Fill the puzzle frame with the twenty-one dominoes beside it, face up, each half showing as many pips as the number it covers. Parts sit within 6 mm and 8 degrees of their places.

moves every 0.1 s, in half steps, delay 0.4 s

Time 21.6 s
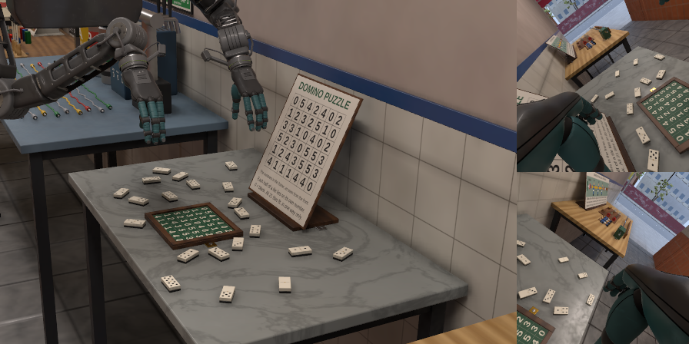C519 R442614647501600500545500411096t515488623i521606624m504606625r487607622e349607681 L492628718499600500455500589096t515512623i521394624m504394625r487393622e470570830

hold
Rm500498500
Ri498500500m500481499r500489501
Ri496500500m500456485r500458494
Ri495500500m502446462r502437467
Rm502460457r503451448
Ri498500500m502484470r502480459
Rr501497481
Rm500499494r500499493
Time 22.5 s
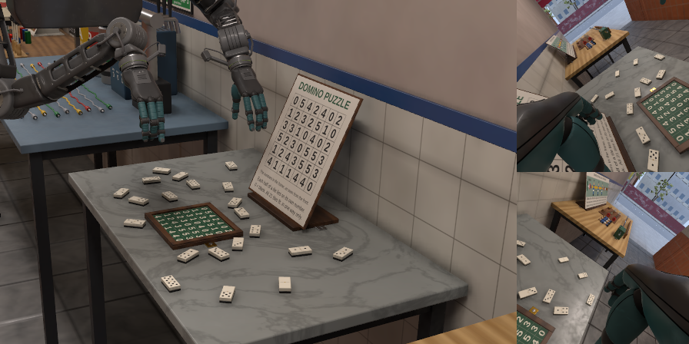C519 R442614647501600500545500411085t515488623i518605624m504571616r487575619e349607681 L492628718499600500455500589096t515512623i521394624m504394625r487393622e470570830

Rt500501500i500499500m500500496r500500494
R496502499t500512501i500489501
R491506496t500515501i500487501
R473514487t500513498i500485494
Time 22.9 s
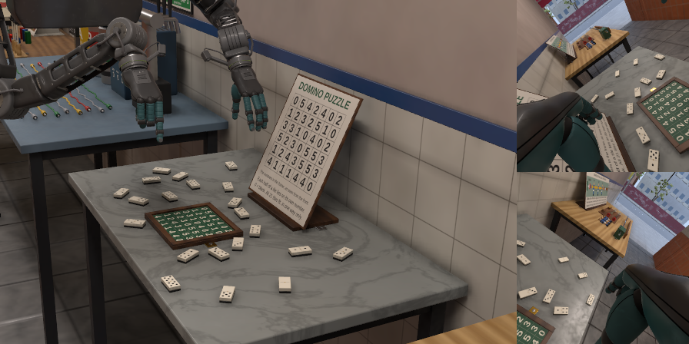C519 R442614647501600500545500411072t515488623i515605624m506544578r490540571e349607681 L492628718499600500455500589096t515512623i521394624m504394625r487393622e470570830

R453524476t500511493i500486487e444506484
R433536465t501512484i501487484e422506482
R415544456t501510485i501490489
R408546453t500511490i501491495
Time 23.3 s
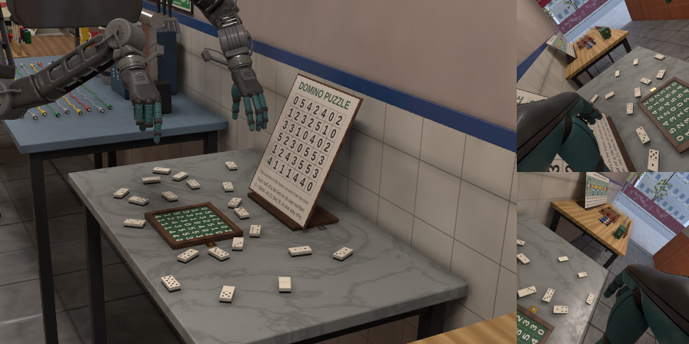C519 R441615646501600500545500411053t515501624i515593625m506544575r490540566e348607681 L492628718499600500455500589096t515512623i521394624m504394625r487393622e470570830

R406544452t499503499i499500500m500500499
R406542450t500510497i501492497m500500497r500500498
R406542452t501504499i501497500m500499500r500500501
R406540452500500502500i500498500m500500501r500500501
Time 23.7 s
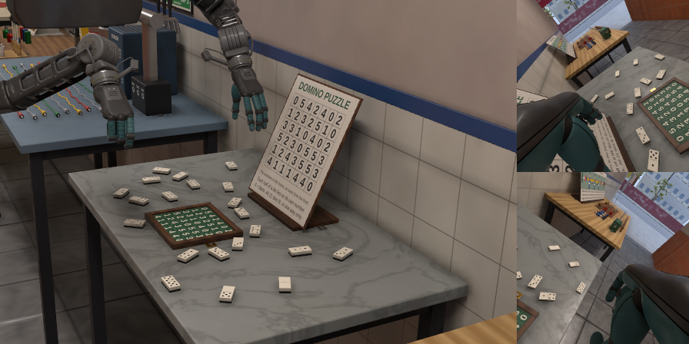C519 R425623638501600500545500411029t517515608i516575608m506544575r490540566e332609679 L492628718499600500455500589096t515512623i521394624m504394625r487393622e470570830

R406538452
R406536452t500503499i501494498m500500499r500500499e414464499
R406534452t500510496i502488495m500500497r500500497e416460499
R406532450500500500500t500501500i500498500m501500500r500500499e425460503
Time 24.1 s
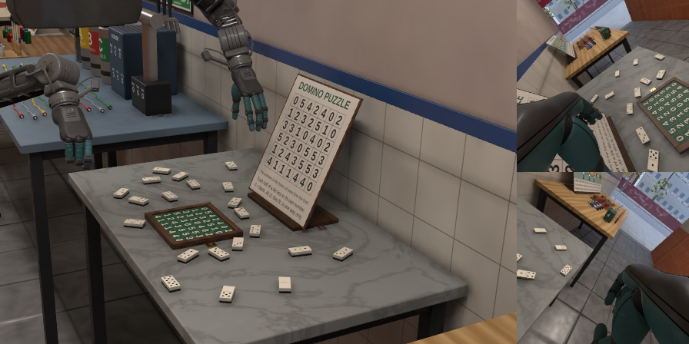C519 R404632628501600500545500411018t517524606i517569607m506543573r490540566e311607681 L492628718499600500455500589096t515512623i521394624m504394625r487393622e470570830

R408530451t500496501i499506502m500500502r500500501
R408526451t500494502m500500502
R406524450
R410520453500498500500
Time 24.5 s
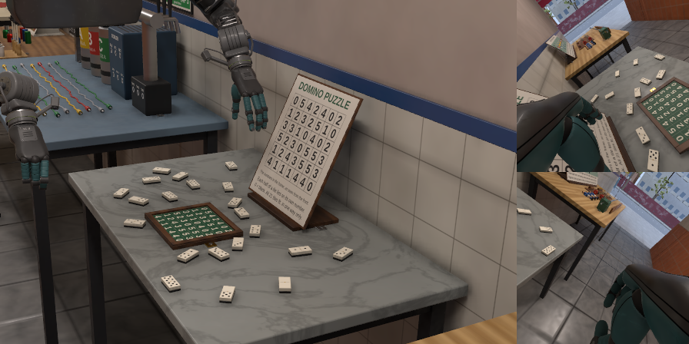C519 R383640617500600500545500411009t517529604i518562604m506543572r490540564e292600681 L492628718499600499455500589096t515512623i521394624m504394625r487393622e470570830

R420516460
R437514469
R457512477
R477506488
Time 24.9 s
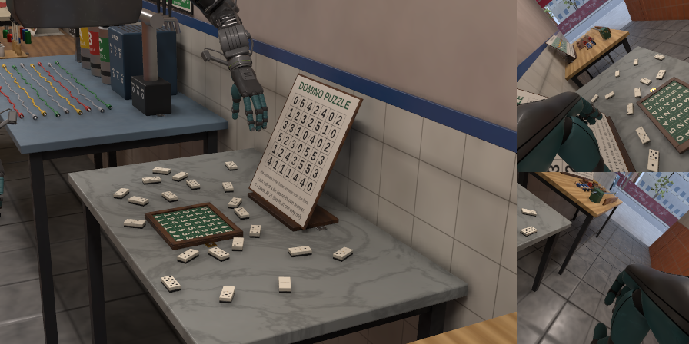C519 R363646606500600500545500411018t517524606i517570607m506543574r490540566e279590682 L492628718499600500455500589096t515512623i521394624m504394625r487393622e470570830

R491502496
hold
hold
hold
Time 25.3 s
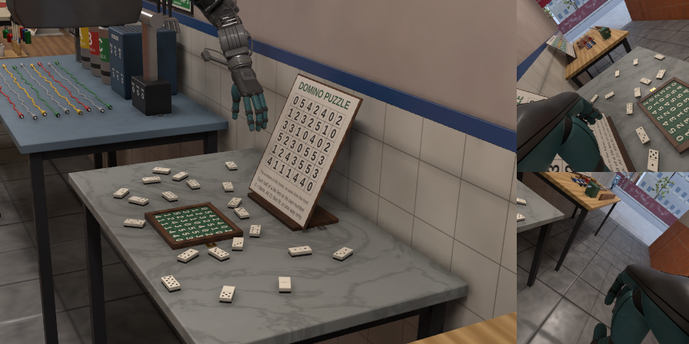C519 R350649600500600500546500411018t517523606i517570607m506543574r490540566e272583681 L492628718499600500455500589096t515512623i521394624m504394625r487393622e470570830

R500500500
R494496499500502500500
R482492499
R457488498500504500500
R432486496500506500500
R408486494500510500500
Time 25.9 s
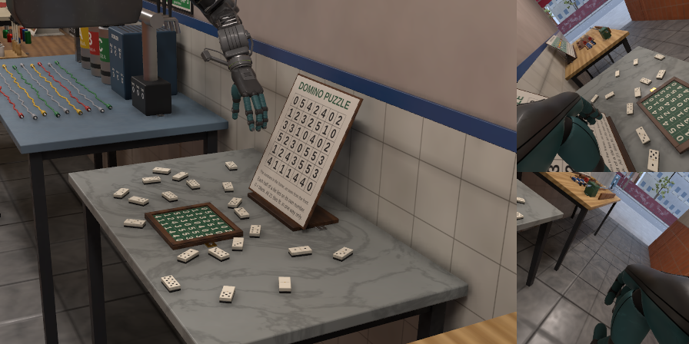C519 R350649600500600500546500411018t517523606i517570607m506543574r490540566e271582681 L492628718499600500455500589096t515512623i521394624m504394625r487393622e470570830

R393484493500512502500
R387484492500510502500
R386484490500510500500
R385484492500512500500
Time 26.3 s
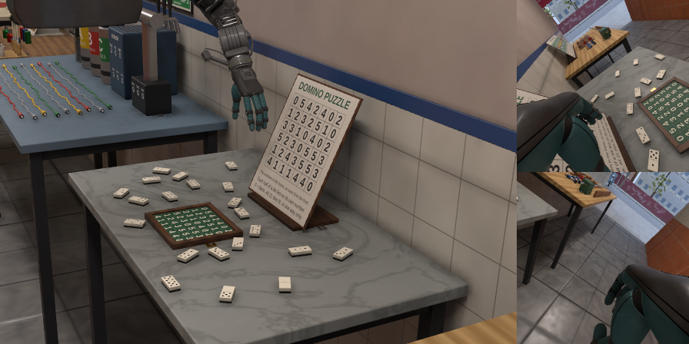C519 R341646600501600500543500410018t517523606i517570607m506543574r490540566e266576683 L492628718499600500455500589096t515512623i521394624m504394625r487393622e470570830

R385484492500512500500e483486552
R384484490500512502500e497526565
R386482490500512502500e510548565
R387484492500510500500e511540551
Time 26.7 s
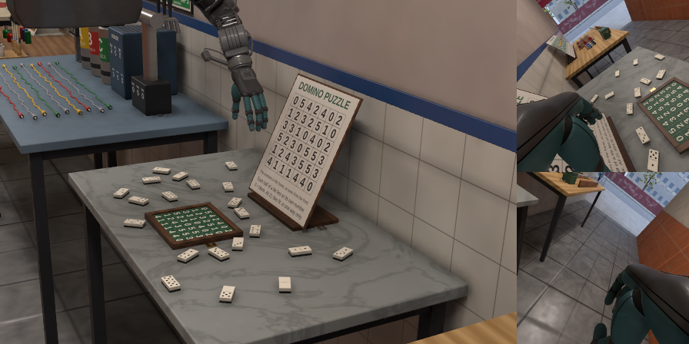C519 R316643598500600500535500406018t517523606i517570607m506543574r490540566e256561688 L492628718499600499455500589096t515512623i521394624m504394625r487393622e470570830

R387484492500510500500e510528535
R395486492500510500500e505514519
R410488494500510502500
R432492496500508502500
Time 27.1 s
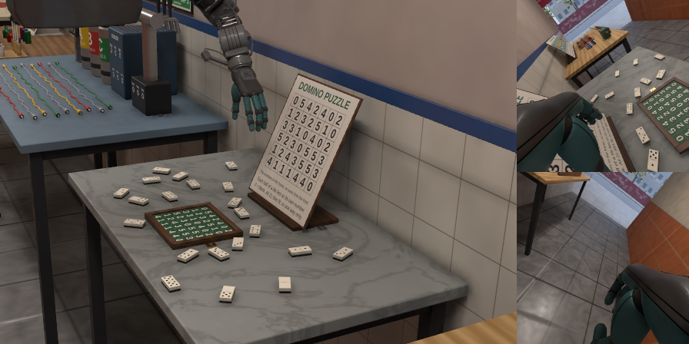C519 R291639596500600500527500404018t517523606i517570607m506543574r490540566e255564701 L492628718499600500455500589096t515512623i521394624m504394625r487393622e470570830

R457494496
R479496498
hold
R500500500
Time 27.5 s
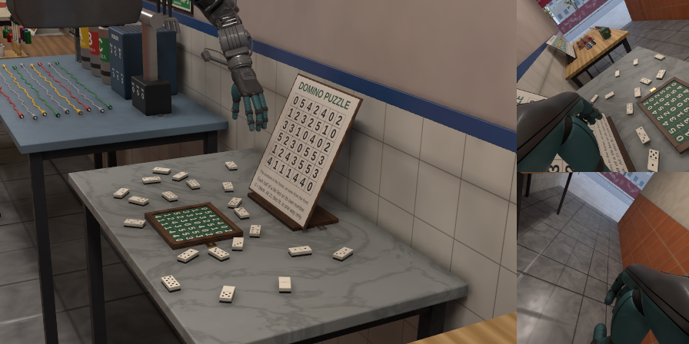C519 R268636595500600500519500402018t517523606i517570607m506543574r490540566e256567706 L492628718499600500455500589096t515512623i521394624m504394625r487393622e470570830

hold
hold
B500500504
B500500511
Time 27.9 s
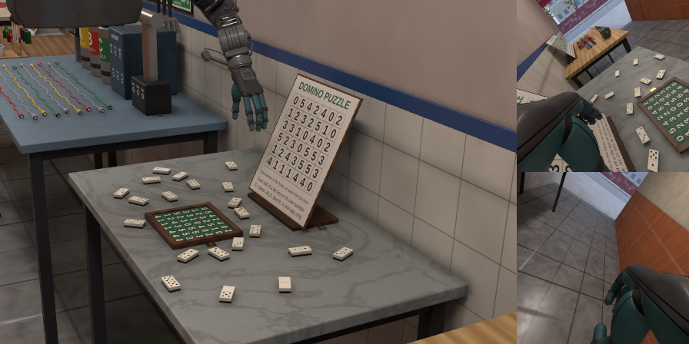C519 R262635595500600500518500402018t517523606i517570607m506543574r490540566e256567706 L492628718499600500455500589096t515512623i521394624m504394625r487393622e470570830

B500500520
B500500528
B500500535
B500500543
B500500550
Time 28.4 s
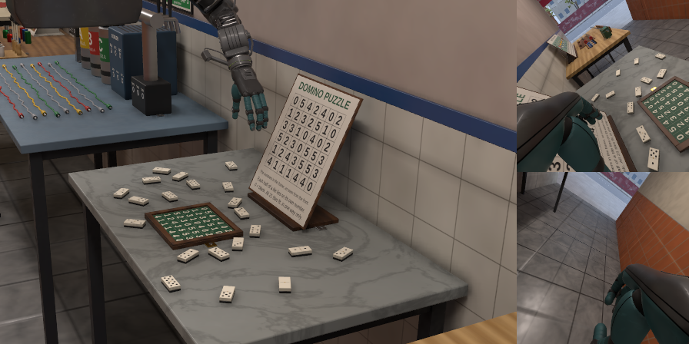C519 R264635593500600500519500402018t517523606i517570607m506543574r490540566e257567704 L492628720499600500454500589096t515512623i521394624m504394625r487393622e468570831

B500500556
B500500561
B500500566
B500500571
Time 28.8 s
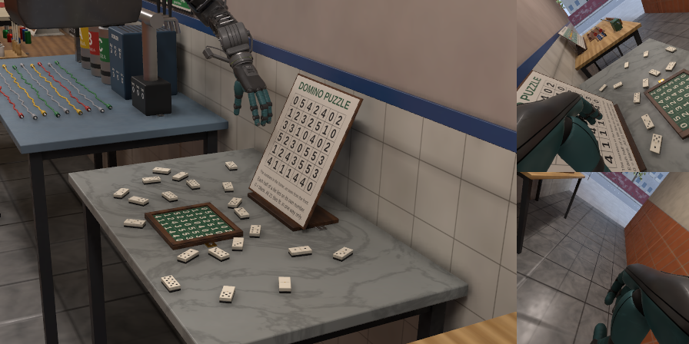C519 R281635582500600500529500404018t517523606i517570607m506543574r490540566e261567691 L494628732499600499445500583096t515512623i521394624m504394625r487393622e459570840

B500500575
B500500578
B500500580
B500500582
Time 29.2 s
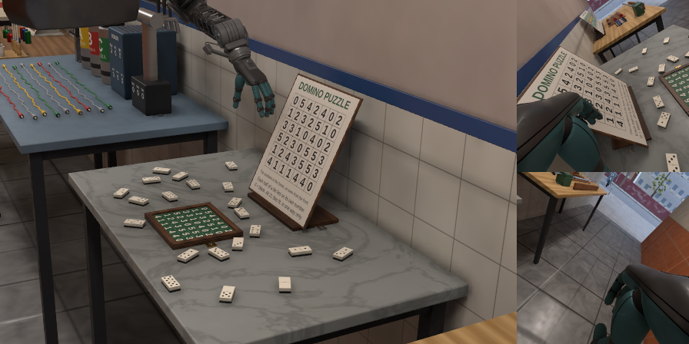C519 R312635566500600500546500411018t517523606i517570607m506543574r490540566e273567670 L494628753499600499430500572096t515512623i521394624m504394625r487393622e440570853

B500500582
B500500582
B500500581
B500500579
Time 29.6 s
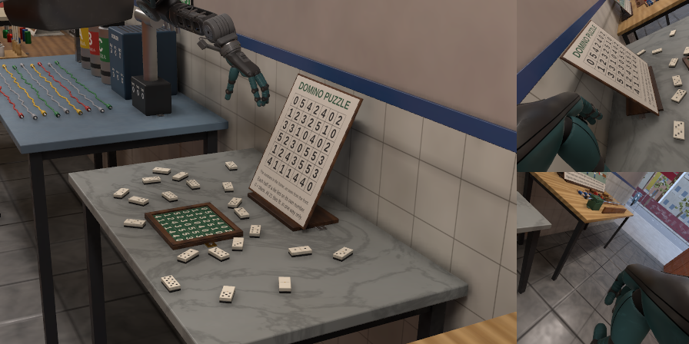C519 R356635555500600500566500425018t517523606i517570607m506543574r490540566e294567647 L489628779500600499415500553096t515512623i521394624m504394625r487393622e413570864

B500500577
B500500573
B500500569
B500500564
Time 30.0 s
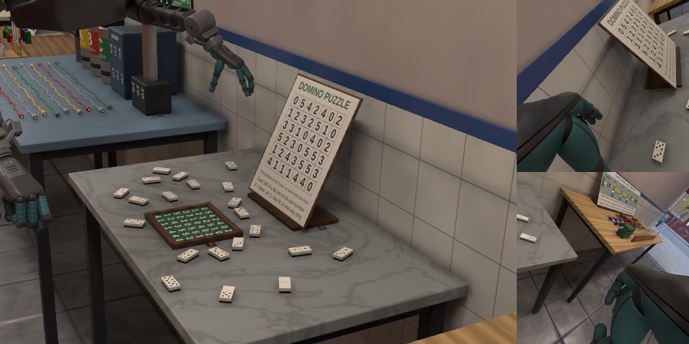C519 R404635555500600500583500444018t517523606i517570607m506543574r490540566e321567629 L477628805500600499405500531096t515512623i521394624m504394625r487393622e382570868

B500500559
B500500552
B500500546
B500500539
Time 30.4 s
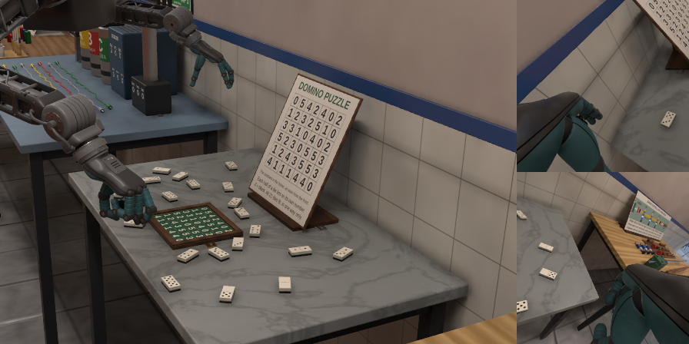C519 R446635565500600500593500464018t517523606i517570607m506543574r490540566e348567618 L461628825500600499400500509096t515512623i521394624m504394625r487393622e355570865

B500500531
B500500523
B500500516
hold
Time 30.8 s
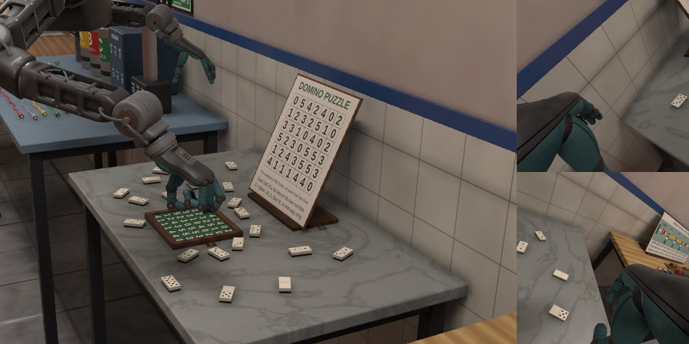C519 R475635578500600500598500479018t517523606i517570607m506543574r490540566e370567615 L447628838500600499400500492096t515512623i521394624m504394625r487393622e335570859

hold
hold
hold
hold
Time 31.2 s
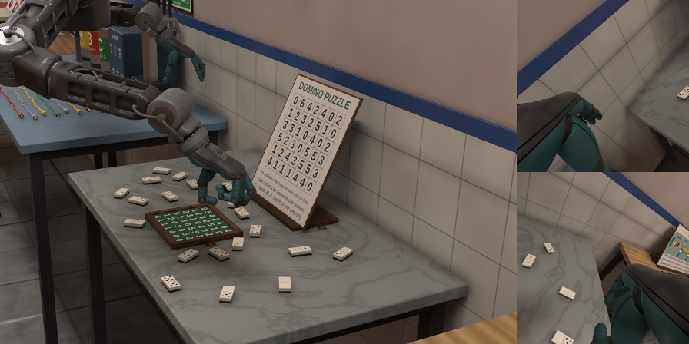C519 R487635586500600500599500487018t517523606i517570607m506543574r490540566e380567614 L440628842500600499401500485096t515512623i521394624m504394625r487393622e327570856

R500502500 L500502500
R500512500e500512500 L500512500e500512500
R500528500e500528500 L500528500e500528500
R500542500e500540500 L500542500e500540500
R500550500e502544502 L500550500e500544498
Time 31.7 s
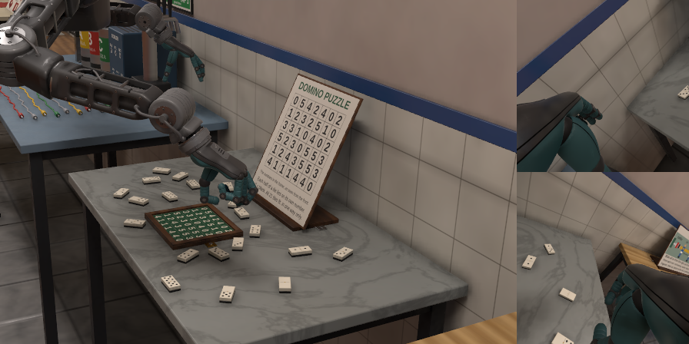C519 R487635586500600500599500487018t517523606i517570607m506543574r490540566e380567614 L440628842500600499401500484096t515512623i521394624m504394625r487393622e326570856

R500546500e502542500 L500548500e500542498
R500542500e500540500 L500542500e500540500
R500540500e500540500 L500538500e500540500
R500534500e498538500 L500534500e500538500
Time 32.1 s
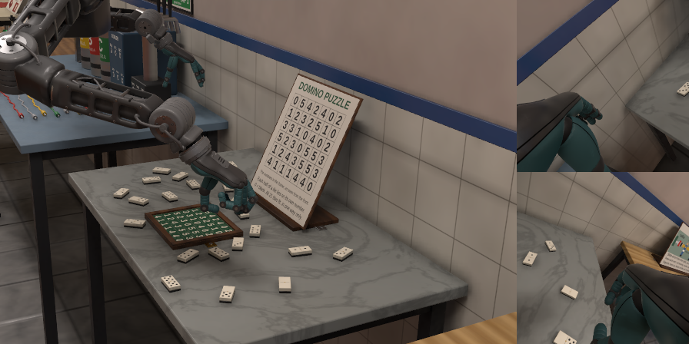C519 R487641586500600500599500487018t517523606i517570607m506543574r490540566e380572614 L440634842500600499401500484096t515512623i521394624m504394625r487393622e327575856

R500522500e496532499 L500522498e498532502
hold
R500500500
hold
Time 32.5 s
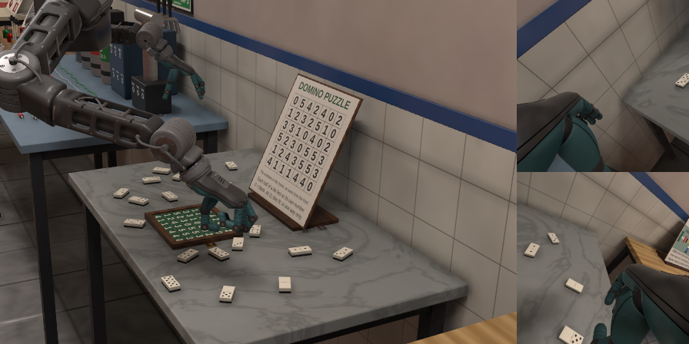C519 R487651586500600500599500487018t517523606i517570607m506543574r490540566e380582614 L440644843500600499401500484096t515512623i521394624m504394625r487393622e327584855

hold
hold
R500510498
R499522496
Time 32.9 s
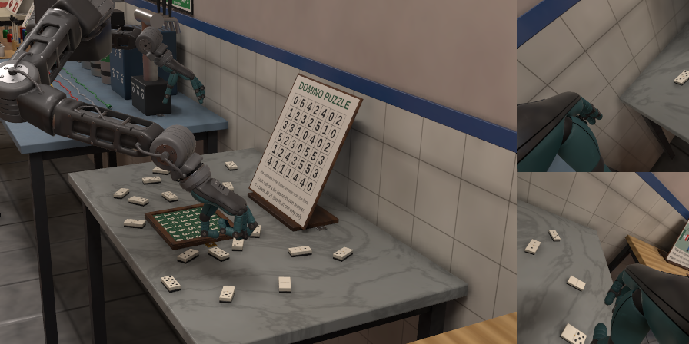C519 R487653586500600500599500487018t517523606i517570607m506543574r490540566e380586614 L440647842500600499401500484096t515512623i521394624m504394625r487393622e326588856

R497544492
R494566489
R493572485
R495566485500502500500
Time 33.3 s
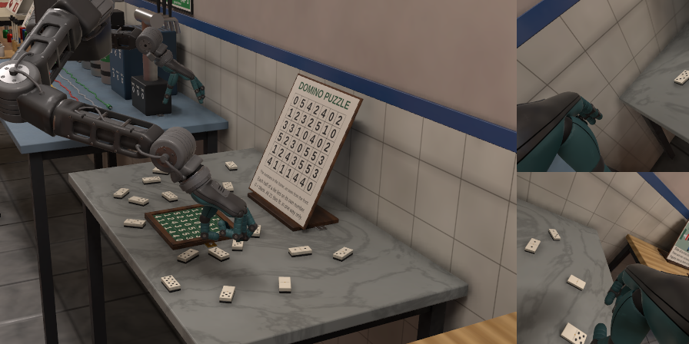C519 R487655586500600500599500487018t517523606i517570607m506543574r490540566e380586614 L440647842500600499401500484096t515512623i521394624m504394625r487393622e326588856

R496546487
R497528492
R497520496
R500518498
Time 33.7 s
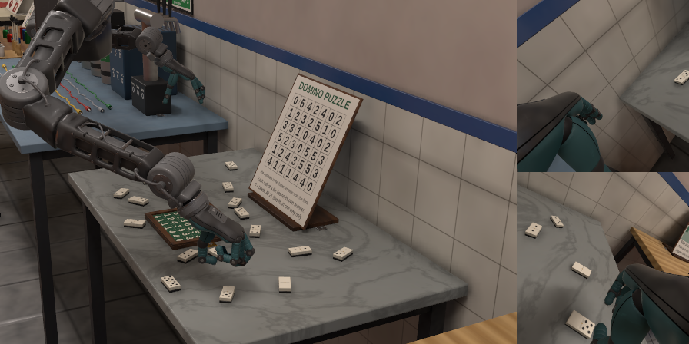C519 R486669583500600500599500487018t517523606i517570607m506543574r490540566e383590616 L440647842500600499401500484096t515512623i521394624m504394625r487393622e326588856

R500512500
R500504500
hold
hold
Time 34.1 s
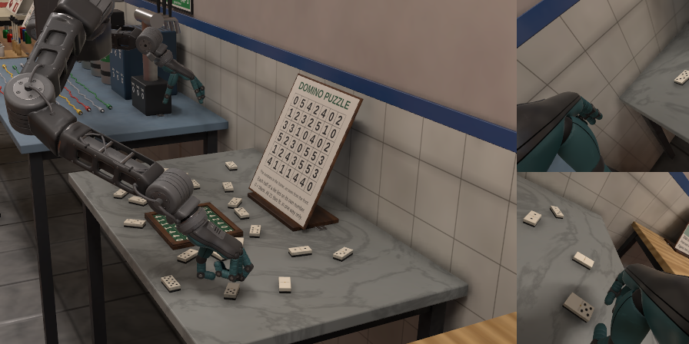C519 R486675582500600500599500486018t517523606i517570607m506543574r490540566e385593617 L440647842500600499401500484096t515512623i521394624m504394625r487393622e326588856

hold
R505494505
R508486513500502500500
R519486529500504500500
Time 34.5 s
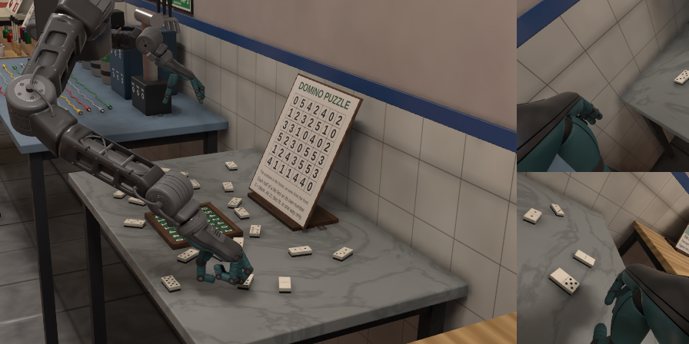C519 R486676582500600500599500486018t517523606i517570607m506543574r490540566e386594617 L440647842500600499401500484096t515512623i521394624m504394625r487393622e326588856

R530492543500506500500
R540502554500508500500
R541510558500508500500
R531518547500506500500
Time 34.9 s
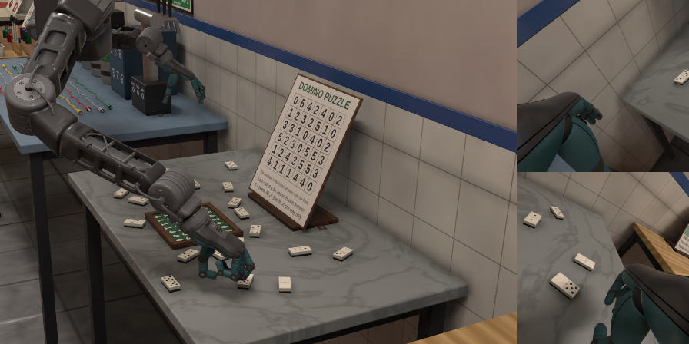C519 R487674584500600500599500485018t517523606i517570607m506543574r490540566e386593617 L440647842500600499401500484096t515512623i521394624m504394625r487393622e326588856

R520524531500504500500
R511524514 L500500500
R505520503
R500512498
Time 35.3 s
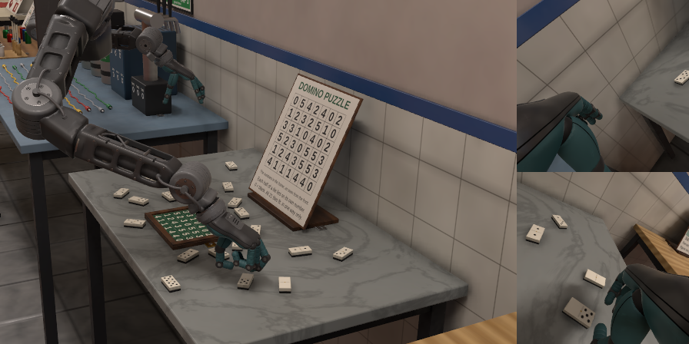C519 R495675595500600500598500480018t517523606i517570607m506543574r490540566e388596618 L440647842500600499401500484096t515512623i521394624m504394625r487393622e326588856

R498504500
hold
hold
R501508508
